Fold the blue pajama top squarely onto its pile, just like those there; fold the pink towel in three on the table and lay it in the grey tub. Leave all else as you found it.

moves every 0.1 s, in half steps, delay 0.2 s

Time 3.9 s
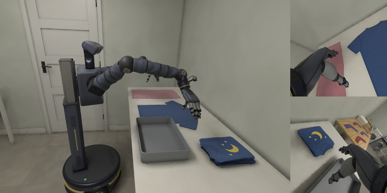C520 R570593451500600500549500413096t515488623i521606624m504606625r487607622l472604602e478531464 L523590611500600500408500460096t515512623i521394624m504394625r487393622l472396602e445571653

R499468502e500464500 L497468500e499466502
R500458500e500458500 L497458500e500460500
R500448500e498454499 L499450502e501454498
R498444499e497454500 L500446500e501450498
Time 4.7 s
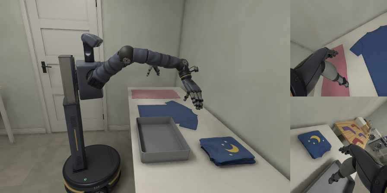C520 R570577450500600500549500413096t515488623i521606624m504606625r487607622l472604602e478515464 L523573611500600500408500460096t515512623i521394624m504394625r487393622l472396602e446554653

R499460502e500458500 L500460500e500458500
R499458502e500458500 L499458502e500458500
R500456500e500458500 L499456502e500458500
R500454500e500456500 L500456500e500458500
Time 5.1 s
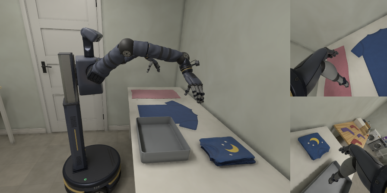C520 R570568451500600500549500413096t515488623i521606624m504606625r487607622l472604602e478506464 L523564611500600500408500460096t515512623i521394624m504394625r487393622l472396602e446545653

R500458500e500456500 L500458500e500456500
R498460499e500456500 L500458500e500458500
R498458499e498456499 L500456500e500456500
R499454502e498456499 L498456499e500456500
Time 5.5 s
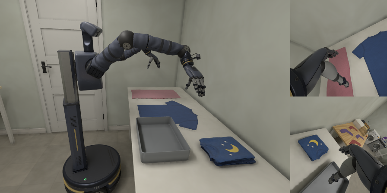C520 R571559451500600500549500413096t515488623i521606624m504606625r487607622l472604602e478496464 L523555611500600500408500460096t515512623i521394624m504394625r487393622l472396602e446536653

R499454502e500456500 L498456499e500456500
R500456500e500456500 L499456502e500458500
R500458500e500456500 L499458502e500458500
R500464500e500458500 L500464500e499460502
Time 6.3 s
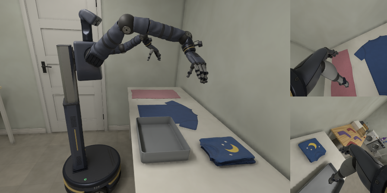C520 R570542451500600500549500413096t515488623i521606624m504606625r487607622l472604602e478480463 L523539611500600500408500460096t515512623i521394624m504394625r487393622l472396602e445520653

hold
hold
hold
B500500498
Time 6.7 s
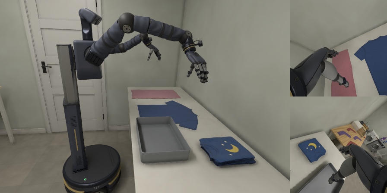C520 R570542450500600500549500413096t515488623i521606624m504606625r487607622l472604602e478480463 L523539611500600500408500460096t515512623i521394624m504394625r487393622l472396602e445520653

B501500491
B502500479
R500500497 B504500466
L502498494 B505500455
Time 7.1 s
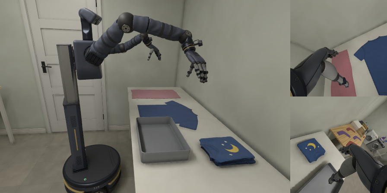C520 R568542446500600500547500412096t515488623i521606624m504606625r487607622l472604602e476480461 L525539608500600500407500463096t515512623i521394624m504394625r487393622l472396602e449520652

R499502494 B506500446
R499500494 B507500438
R498498496 L498500499 B508500431
L498500499 B508499425
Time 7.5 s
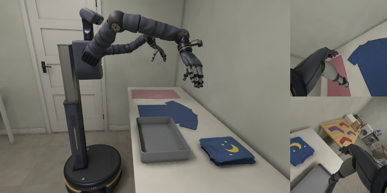C520 R553542419500600500533500405096t515488623i521606624m504606625r487607622l472604602e464480449 L535539586500600500403500477096t515512623i521394624m504394625r487393622l472396602e466520641

R498500499 B508499422
R497500498500502500500 L500498497 B509499420
B509499421
B509499422
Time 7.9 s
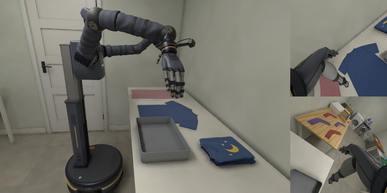C520 R522542385500600500510500400096t515488623i521606624m504606625r487607622l472604602e443480434 L543539551500600500400500500096t515512623i521394624m504394625r487393622l472396602e489520621

B508499426
B507499432
R500498503 B507499439
B506500447
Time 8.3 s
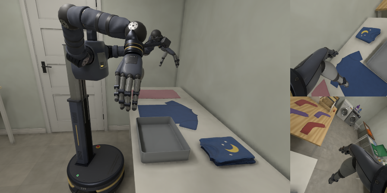C520 R486542360500600501487500401096t515488623i521606624m504606625r487607622l472604602e420480425 L543539517500600500402500522096t515512623i521394624m504394625r487393622l472396602e506520597

L500500503 B505500457
R502498504 L501500506 B503500468
R502498504 B502500479
R502498504 L501500506 B502500491
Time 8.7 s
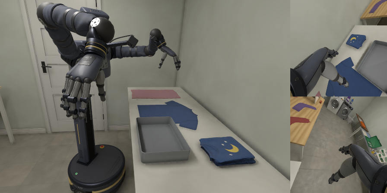C520 R462542348500600501474501403096t515488623i521606624m504606625r487607622l472604602e405480422 L540539497500600500406500535096t515512623i521394624m504394625r487393622l472396602e513520581

R504498505498498499500 L501500506 B509500498
R505498503 B522500501
B537500501
B546500501
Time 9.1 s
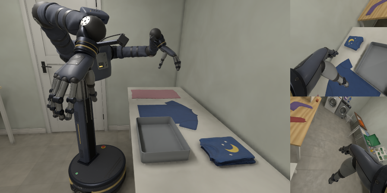C520 R462541347501600500473500404096t515488623i521606624m504606625r487607622l472604602e407479420 L542538494501600500407501536096t515512623i521394624m504394625r487393622l472396602e518520578

B548500501
B542500501
B530500501
B514500502
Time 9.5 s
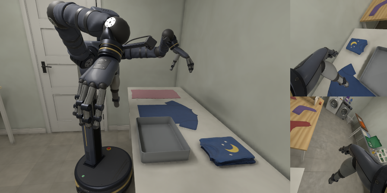C520 R483543338500600500473500404096t515488623i521606624m504606625r487607622l472604602e425480413 L563540486499600500407499536096t515512623i521394624m504394625r487393622l472396602e536520571

B504500508
B502500520
R490492508 B505500536
L508502503 B508500550
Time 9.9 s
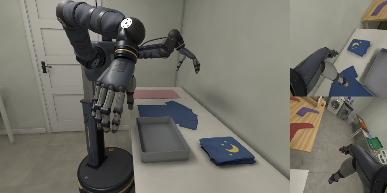C520 R490542339501600500476500403096t515488623i521606624m504606625r487607622l472604602e431479412 L565538489500600500406500534096t515512623i521394624m504394625r487393622l472396602e539520573

R524508500 L523512502 B511501562
B513501570
R504498505 B514501573
R491492506 B513501572
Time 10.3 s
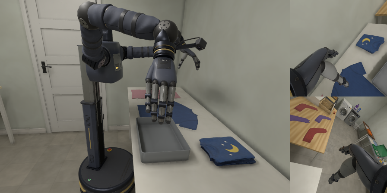C520 R530543353500600500493500400096t515488623i521606624m504606625r487607622l472604602e458480415 L578540514500600500401500517096t515512623i521394624m504394625r487393622l472396602e535520592

B512501569
R497498500500500500500 B511501563
R502502497 B509501553
B507500540
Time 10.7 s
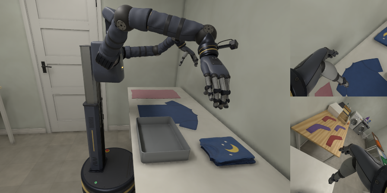C520 R569542379500600500514500401096t515488623i521606624m504606625r487607622l472604602e488480424 L583538545500600500400500496096t515512623i521394624m504394625r487393622l472396602e527520613

R495500497 B505500525
R489498495 L493496495 B502500511
R490498493 L495496494
hold
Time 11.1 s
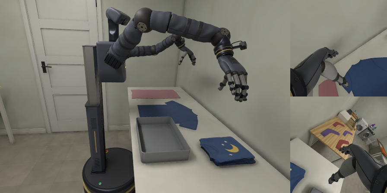C520 R585542391500600500522500403096t515488623i521606624m504606625r487607622l472604602e500480429 L585539559500600500401500488096t515512623i521394624m504394625r487393622l472396602e522520621

hold
hold
hold
L499500502
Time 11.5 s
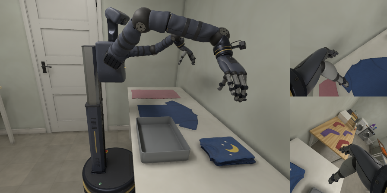C520 R584542390500600500522500402096t515488623i521606624m504606625r487607622l472604602e499480429 L585539557500600500401500488096t515512623i521394624m504394625r487393622l472396602e522520620

hold
hold
hold
hold
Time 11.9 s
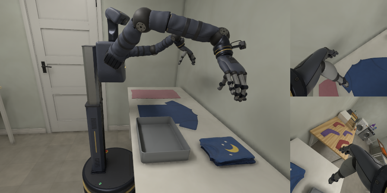C520 R584542390500600500522500402096t515488623i521606624m504606625r487607622l472604602e499480429 L584539557500600500401500488096t515512623i521394624m504394625r487393622l472396602e522520620

hold
R497500498499498502500
R493500493495494504500
R489502485493490507500
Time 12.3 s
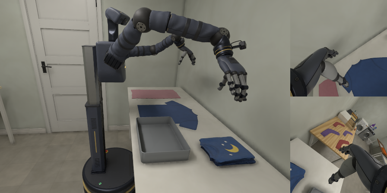C520 R584542390500600500523500403096t515488623i521606624m504606625r487607622l472604602e499480429 L585539557500600500401500488096t515512623i521394624m504394625r487393622l472396602e522520620

R487504481491486509500
R483504476488480511500
R477506470484476516500
R474508467482472519500
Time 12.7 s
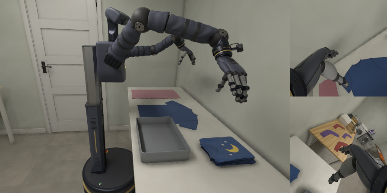C520 R581543386494600492533495406096t515488623i521606624m504606625r487607622l472604602e497479427 L585539557500600500401500488096t515512623i521394624m504394625r487393622l472396602e522520620

R472510463480468522500e477506481
R469512461476462527500e473508476
R467516460474458531500e470508477
R467520460473454532500e470508477
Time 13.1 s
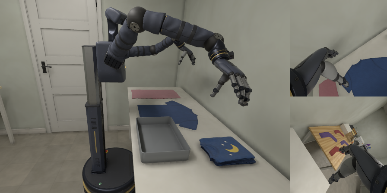C520 R574545377481595475556489418096t515488623i521606624m504606625r487607622l472604602e492481423 L585539557500600500401500488096t515512623i521394624m504394625r487393622l472396602e522520620

R468524463470450535500e467512474
R470528467470446535500e463516472
R475536473472444537500e462522471
R479544481473442535500e461528468
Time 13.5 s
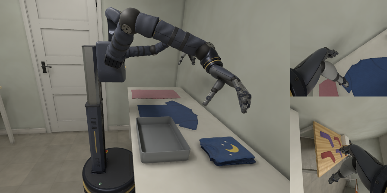C520 R567549368473580447584493446096t515488623i521606624m504606625r487607622l472604602e485483418 L585539557500600500401500488096t515512623i521394624m504394625r487393622l472396602e522520620

R489556492475440529500e459536464
R499572509482438519500e459548461
R509590533493438507500e460564460
R523610565510440492500e461582458
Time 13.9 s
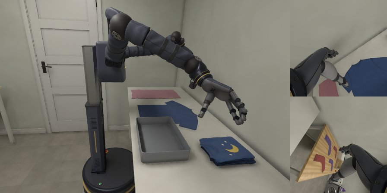C520 R565561365487564425599506488096t515488623i521606624m504606625r487607622l472604602e476491411 L584539557500600500401500488096t515512623i521394624m504394625r487393622l472396602e522520620

R535626603533446481500e469598461
R541630641553452473500e479612468
R540622680568456472500e493618478
R536606713579456477500
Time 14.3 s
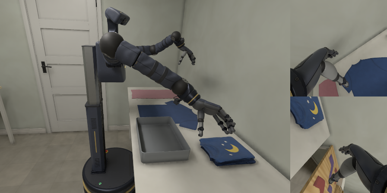C520 R573587387524577441596492528096t515488623i521606624m504606625r487607622l472604602e470511403 L584539557500600500401500488096t515512623i521394624m504394625r487393622l472396602e522520620

R525586744586454485500
R508566764588452496500
R492548770583452504500e548614526
R483528766574456510500e559608538
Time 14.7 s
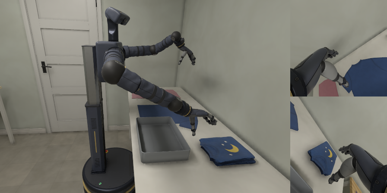C520 R579607439543590505580460543096t515488623i521606624m504606625r487607622l472604602e473536402 L584539557500600500401500488096t515512623i521394624m504394625r487393622l472396602e522520620

R471522751561466518500e563602549
R477514733548480522500
R483516713537494524500
R488518689525508527500
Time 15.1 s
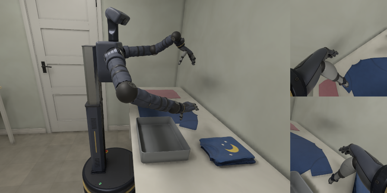C520 R574611495527580553574447542096t515488623i521606624m504606625r487607622l472604602e487557412 L584539557500600500401500488096t515512623i521394624m504394625r487393622l472396602e522520620

R485522665514518529500e562564580
R480522640502522528500e554552579
R471520621496520527500e547544576
R460520609492518526500e542538576
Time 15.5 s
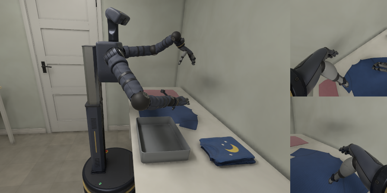C520 R571615532517578561587459529096t515488623i521606624m504606625r487607622l472604602e501571429 L585539557500600500401500488096t515512623i521394624m504394625r487393622l472396602e522520620

R450516599490516525500e541530577
R443510592487512522500e538524578
R436508585483510520500e535518578
R432504577482508519500e534514580
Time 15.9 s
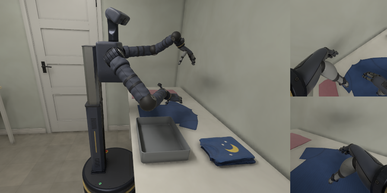C520 R561619554509584554595477520096t515488623i521606624m504606625r487607622l472604602e510578446 L585539557500600500401500488096t515512623i521394624m504394625r487393622l472396602e522520620

R430498566481506516500e530508579
R427494556478504514500e527504577
R426492546478504511500e523502575
R428490537477502508500e520500573
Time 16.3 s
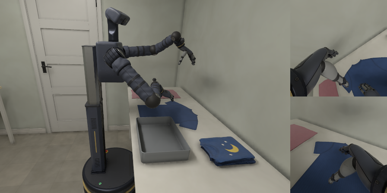C520 R545619568500591542598492518096t515488623i521606624m504606625r487607622l472604602e516580462 L585539557500600500401500488096t515512623i521394624m504394625r487393622l472396602e522520620

R432488528477500506500e516496567
R436486521478500504500e514494564
R439486514479500502500e511492561
R444484510480500501500e509492557
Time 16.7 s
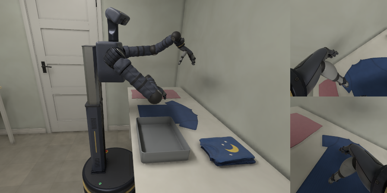C520 R530617574496596526599499517096t515488623i521606624m504606625r487607622l472604602e520580477 L584539557500600500401500488096t515512623i521394624m504394625r487393622l472396602e522520620

R451482504481500499500e507490553
R456482501481498499500e506490548
R461484500484498499500e503490544
R467486499485500497500e502492538
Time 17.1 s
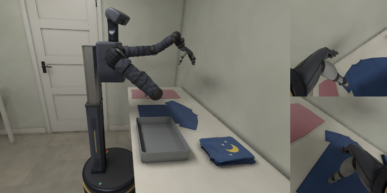C520 R520614575497599513599501517096t515488623i521606624m504606625r487607622l472604602e521578488 L584539558500600500401500488096t515512623i521394624m504394625r487393622l472396602e522520620

R472486498488500496500e502492533
R478488497490500498500
R481490496492498497500
R487492498494498498500
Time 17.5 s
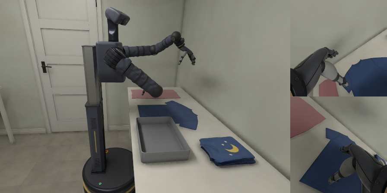C520 R514611574499600503599501517096t515488623i521606624m504606625r487607622l472604602e522577495 L584539558500600500401500488096t515512623i521394624m504394625r487393622l472396602e522520620

R491494499496500499500
hold
hold
hold
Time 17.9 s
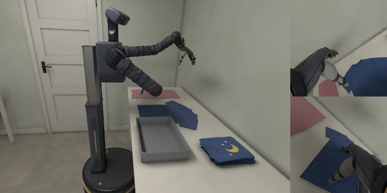C520 R512610574500600500598500518096t515488623i521606624m504606625r487607622l472604602e521576497 L584539557500600500401500488096t515512623i521394624m504394625r487393622l472396602e522520620

R495504504t500507501i500493501m500492500r500493500l500495503 L499514519500506500500t500493501i500507501m500508500r500508500l500505503
R490508510t500512501i500488501m500488500r500488500l500491505 L499530540500514500500t500489501i500512501m500512500r500512500l500509505
R487510515t500512501i500486501m500488500r500488500l500491504 L497542557500518500500t500488501i500514501m500512500r500512500l500509504
R489510516t500512500i500489500m500488500r500488500l501490504 L496546561500520500500t500488500i500511500m500512500r500512500l501510504
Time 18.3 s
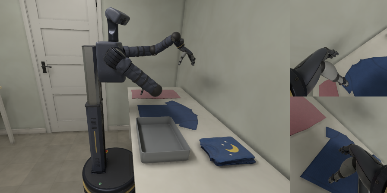C520 R511610574500600500598500518089t515495624i521598626m504599625r488600622l472600605e521577498 L584542561500600500400500493089t515505624i521402626m504401625r488401622l472400605e521523625

R488512514t500512500i500489500m500488500r500488500l501492503 L496552561500522500500t500488500i500511500m500512500r500512500l501508503
R486514512t500512500i500489500m500488500r500488500l500487502 L496556558500522500500t500488500i500511500m500512500r500512500l500513502
R485514514t500512500i500489500m500488500r500488500l500486501 L495560560499524502500t500488500i500511500m500512500r500512500l500514501
R485516514t500503500i500499500m500499500r500494500l500494500 L495562563499524502500t500497500i500501500m500501500r500506500l500506500
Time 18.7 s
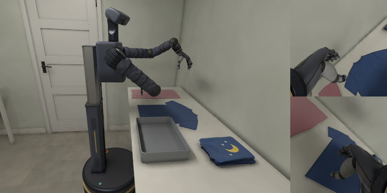C520 R508613578500600500598500518059t515510624i521583626m504584625r488584622l473587610e519578501 L584553574500600500400500509059t515491624i521417626m504416625r488416622l473413610e514531638

R484518516t501513498i500494499m500497499r500495500l500497499e478518511 L497568564500526500500t500488498i500506499m500503499r500505500l500503499e452532554
R486518517t500503500i500496500m500496500r500497500e473524511 L498572562500526500500t500497500i500504500m500504500
R486518512t500502500m500495500e474522509 L496574558500528500500t500497500m500505500
R488520511t500501500m500500501e477520508 L495576555498528499500t500497500i500502500m500501500r500501500
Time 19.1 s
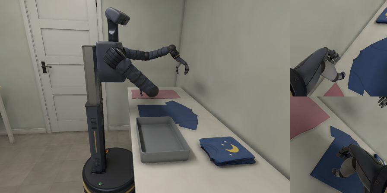C520 R505617581500600500598500518041t516521624i521575625m504578625r488576622l473578609e514582504 L583567587500600500404500528042t515480624i521425625m504422625r488424622l473422609e505539649

R486520512t501514498i500493499m500498500e475520507 L497578554498528499500t501485497i500508498m500503499
R486520512t500499500i500500499m500499500e475520507 L496582551500528500500t500501500i500499500m500501500
R488520511t499496501i500502500e477518506 L497582547500526500500i500498501
R489522509e476518503 L496584541500524500500i500496501
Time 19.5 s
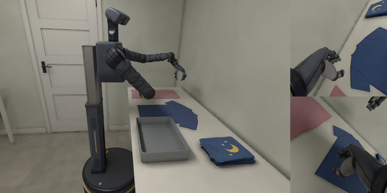C520 R502621584500600500598500518031t516527623i521571625m504575625r488575622l472577609e509586506 L583584599500600500412500547030t516472623i521430624m504426625r488425622l473422609e496546656

R490522508e476518503 L496584537500522500500i500499500
R493522507t500499500e477518501 L496584534500520500500
R491522506e476518500 L497584532500518500500
R493522507e476516500 L498582528500518500500
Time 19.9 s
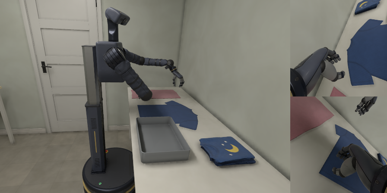C520 R500626586500600500598500518040t515519625i521575625m504575625r488575622l472577609e504590506 L582602607500600500421500561040t515481624i521426625m504425625r488425622l473422609e492552657

R493522507e477514498 L497580525500516500500
R492520504e478514500 L497578522501516498500
R493520503e480514498 L496576519501514498500
R493520503e480514498 L497572515500514500500
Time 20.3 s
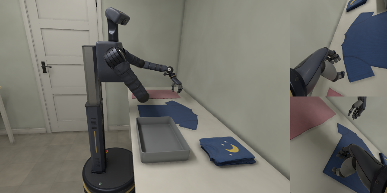C520 R499630587500600500598500518041t515519624i521575625m504575625r488575622l472577609e499593506 L581619613500600500429500570041t515481624i521426625m504425625r488425622l473422609e491559654

R496518502e490506500 L499564512500512500500
R496516502e502498501 L499554509500512500500
L499534504
L500512503
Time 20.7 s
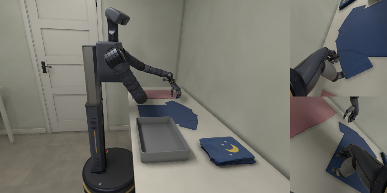C520 R497634588500600500598500518041t515519624i521575625m504575625r488575622l472577609e497594506 L581633616499600499436500577041t515481624i521426625m504425625r488425622l473422609e493565649

hold
hold
hold
hold
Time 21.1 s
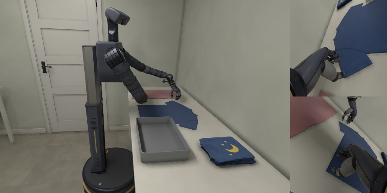C520 R497635588500600500598500518041t515519624i521575625m504575625r488575622l472577609e497594506 L581635616500600500437500577041t515481624i521426625m504425625r488425622l473422609e493565648

R500508500 L500508500
R500518500 L498516499
R498524499 L498522499
R499524502 L498524499
R499522502 L500522500
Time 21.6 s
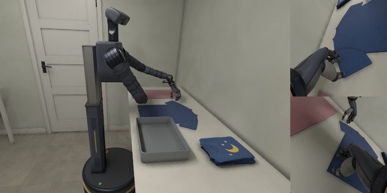C520 R497638588500600500598500518041t515519624i521575625m504575625r488575622l472577609e497595506 L581638616500600500437500578041t515481624i521426625m504425625r488425622l473422609e493567647

R499518502 L500518500
R500512500 L500512500
hold
hold
